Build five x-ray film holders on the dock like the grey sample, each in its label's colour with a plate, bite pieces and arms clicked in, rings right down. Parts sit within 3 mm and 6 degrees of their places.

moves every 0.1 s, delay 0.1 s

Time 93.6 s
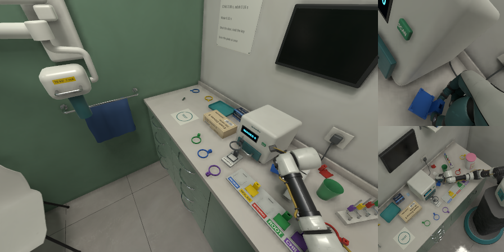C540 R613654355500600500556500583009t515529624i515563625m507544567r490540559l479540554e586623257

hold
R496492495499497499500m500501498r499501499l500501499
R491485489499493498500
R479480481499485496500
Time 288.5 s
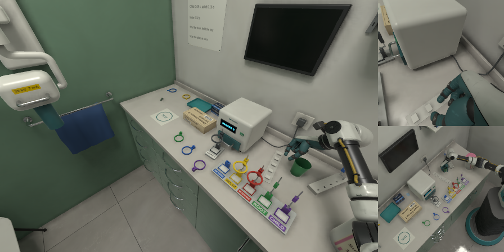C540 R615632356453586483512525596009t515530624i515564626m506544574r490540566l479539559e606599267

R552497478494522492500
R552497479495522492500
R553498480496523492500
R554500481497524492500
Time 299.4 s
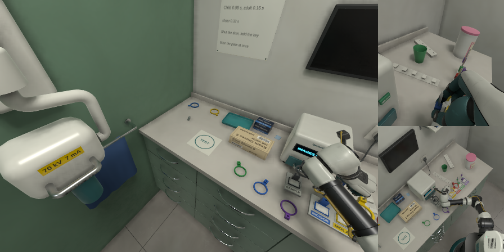C540 R643631322527591532583495445002t516534624i516557625m507545563r490543556l478542551e606610243

R497513498504508500500
R499511501502505501500
R499506501501503501500i502488496
hold
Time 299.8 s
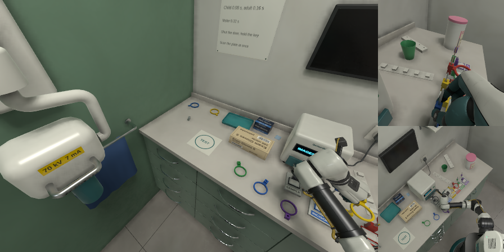C540 R642636321530589533577498436002t516535624i516558626m507545563r490543556l478542551e602614244

R499498500
hold
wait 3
R500499501
R500499502
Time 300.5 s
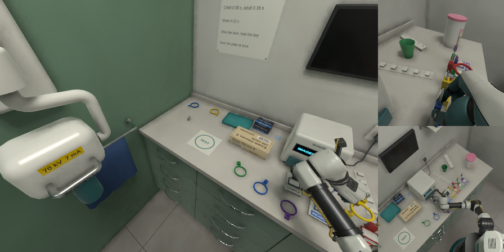C540 R642636321530589533577498436002t516535624i516558626m507545563r490543556l478542551e602614244

hold
R499498500
hold
hold
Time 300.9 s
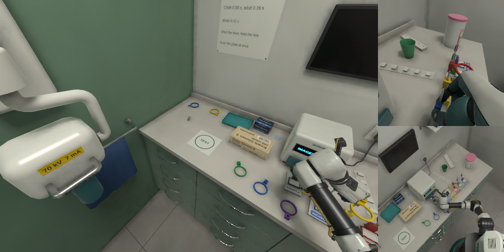C540 R643636322530589533577498436002t516535624i516558626m507545563r490543556l478542551e602614245

R498499500499500498500t500510497
R496501500497501494500
R495503500496501494500
R496503501
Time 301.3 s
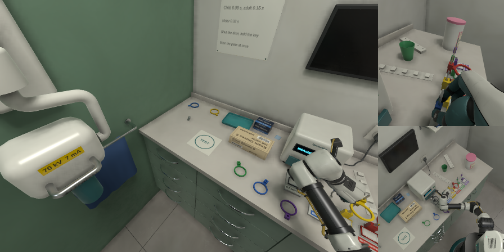C540 R642637322535589530576492435002t515535624i516558626m507545563r490543556l478542551e597618247

R499503500499500498500
R500504499500500499500
R499504499
R499504500
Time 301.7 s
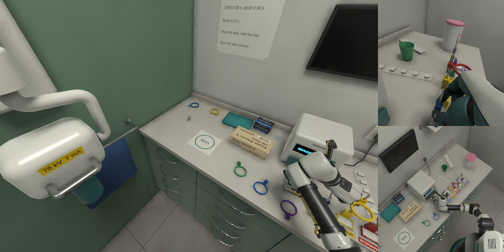C540 R642639321536588529576490435002t515535624i516558626m507545563r490543556l478542551e595619247

R499504500
R499503500
R498502500
hold
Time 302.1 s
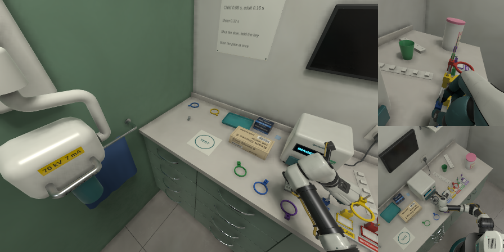C540 R642641322536588529576490435002t515535624i516558626m507545563r490543556l478542551e594620247

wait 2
R499500499t502518494i503480492m500499501r500500501
R499503499t504528488i506471486l500500501
R499505499t503529487i506470485
R498508499t503529487i506469484m500501499r500501499l501500500
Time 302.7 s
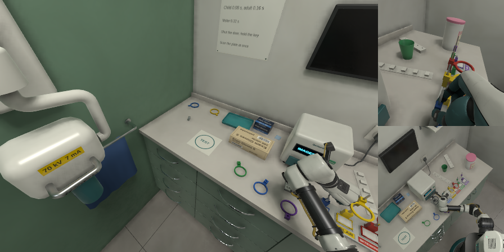C540 R642642322537588530576490435000t516535624i516557626m507544563r490542557l478542551e594620246

R498510499l501500499
R498511498
R498508498
R499504499
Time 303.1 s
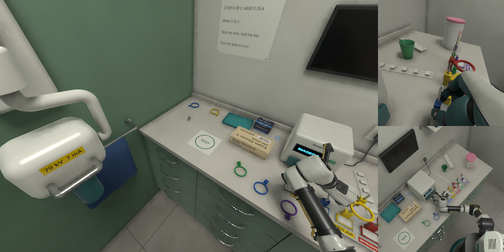C540 R643643322538588530576490435000t518536624i517557626m507545563r490543556l478542551e594621246

R499503499
hold
hold
R499498500500500500500
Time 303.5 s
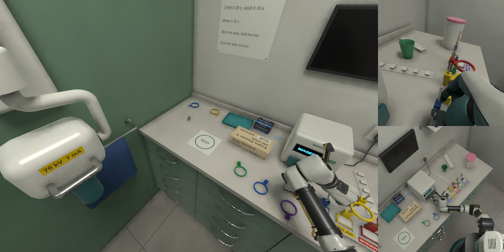C540 R642643322537588530576490436000t517536624i517557626m507545563r490543556l478542551e594620246

hold
hold
R499500500
R499498500
hold
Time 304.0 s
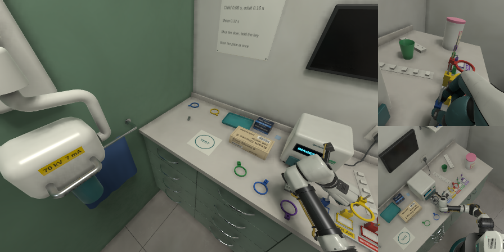C540 R642642322537588530576490435000t516536624i517557626m507545563r490543556l478542551e594620246

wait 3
Rt501515495i502483494
Rt501500500i500499500
R499499500t500498500i500502500
Rt500496500i500504500
Rt500490500i500511499m500500502r500499502l500499501
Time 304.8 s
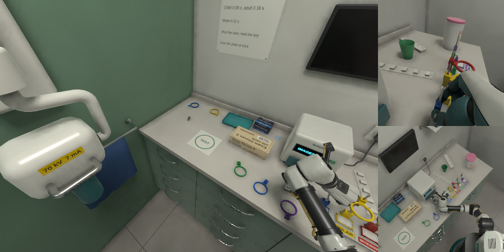C540 R642642322537588530576490436004t516533624i516560626m507545563r490543556l478542551e594620246

Rt499489500i499511499m500497504r500497503l501497503
Rt499494500i499507499m500499504r500499505l500498505
Ri499501500m500499508r500499503
R497496498i500499500r500500502l500500502
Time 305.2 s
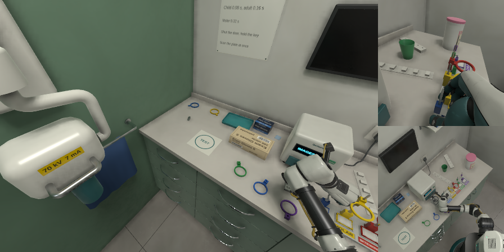C540 R642642322537588530576490436018t515524624i515570625m507544567r490541560l478539555e594620246

R494492495499500501500m500500503r500500502l501500502
R485490491500499500500m499500502r500500502
R472492488503496497500m499500502r500500502
R460499489504497496500r500500502l500500502
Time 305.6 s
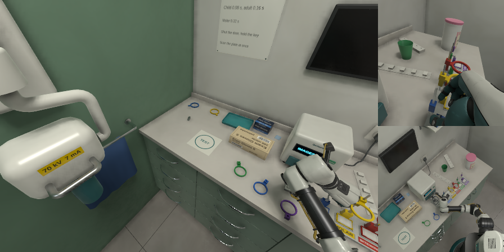C540 R638640319537588531577490436017t515524624i515569625m506543572r490541563l479539557e594620244

R451506495505500497500r500500502
R448511505505504499500r500500502l500500502
R447511514504507501500
R449511521503508502500r500499501
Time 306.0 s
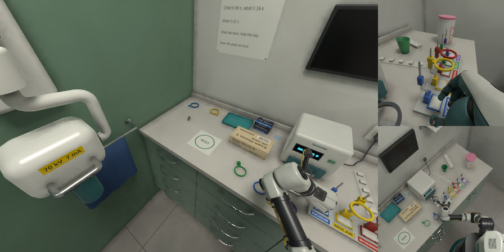C539 R619643319540584536575492435017t515524624i515569625m506543573r490541565l478539559e578631243

R450511524503507502500
R451513524503506502500
R452513523503507501500
R456512521503507500500
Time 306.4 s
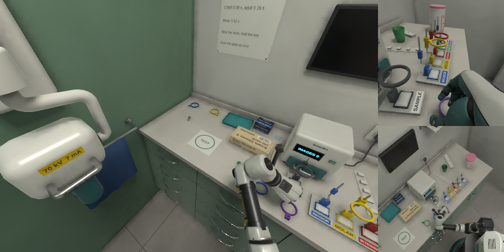C540 R599648328542584535568497427017t515524624i515569625m506543573r490540566l478539560e553635255

R460509520502505501500
R469508516502504501500
R480508511501503501500
R489507505
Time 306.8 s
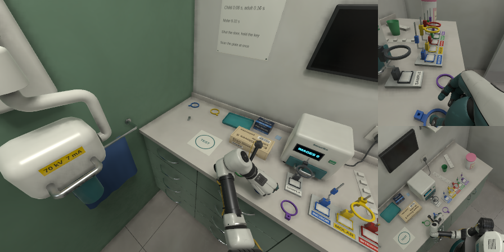C540 R585653336544583534562499422017t515524624i515569625m506543573r490540566l478539560e538632263

R495502501500500501500
hold
hold
hold
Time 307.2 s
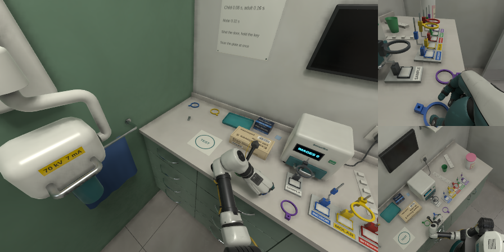C540 R583654337543584534562500421017t515524624i515569625m506543573r490540566l478539560e536631264

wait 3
R500499499
hold
R499499499
hold
hold
R506500505
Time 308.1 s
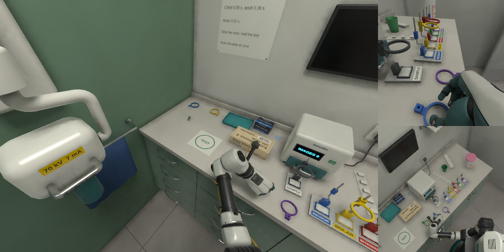C540 R583654337543584534562500421017t515524624i515569625m506543573r490540566l478539560e536631264

R514502511
R520506515500499500500
R520509516
R513512511
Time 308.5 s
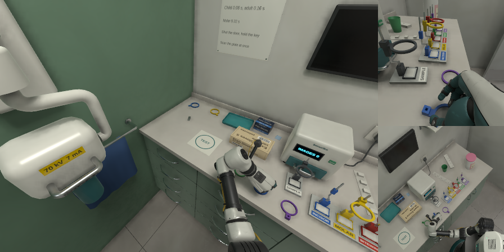C540 R589657341543584534562499422017t515524624i515569625m506543573r490540566l478539560e542630269

R505514504501499500500
R500512499
R498508498
hold
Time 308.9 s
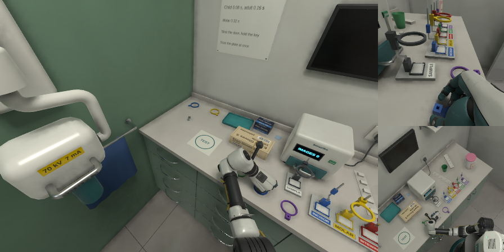C540 R591662343543584535563500422017t515524624i515569625m506543573r490540566l478539560e543630269

R499500499
hold
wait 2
Rt500504500i500496500
hold
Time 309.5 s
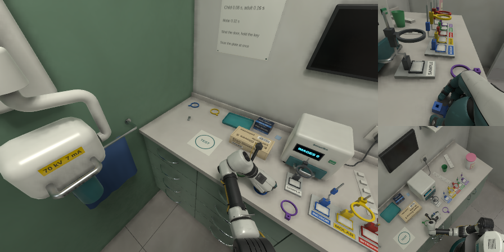C540 R591663343543584535563500422017t515524624i515569625m506543573r490540566l478539560e543630269

Ri500495500
Rt500503500i500495500
Rt500503500i500495500
Rt500503500i500495500
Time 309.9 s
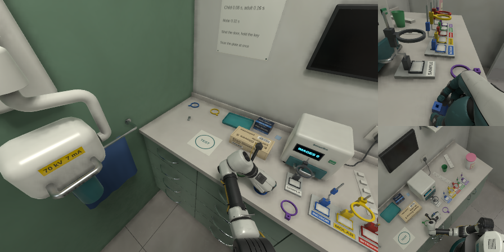C540 R591663343543584535563500422010t515528624i516564625m506543574r490540566l478539560e543630269

Rt499503500i500495500
Rt500503500i501495500
Rt500499500i500498499
Rt501504499i501495498r500500499l501500499
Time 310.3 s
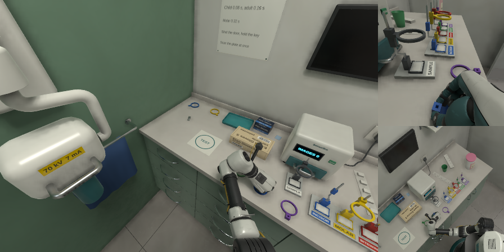C540 R591663343543584535563500422005t515531624i516559626m506543574r490540566l478539560e543630269

Rt501509497i501491496m501500497r500500497l501500497
Rt501512497i501490497
R499496500m500500497r500500497l501500497
R499492500m500500497r500500497
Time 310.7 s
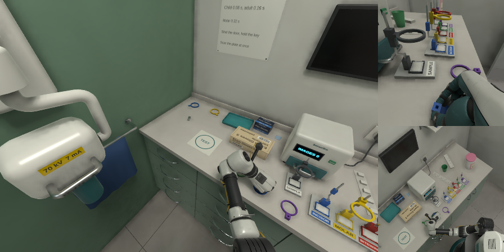C540 R591663343543584535563500422004t515532624i516558625m507543571r490540563l479539557e543630269

R499487499m500500497l500500498
R499484499i502490496m500500497r500500497l500500498
R499487499
Rm500500497r500501497l500501498
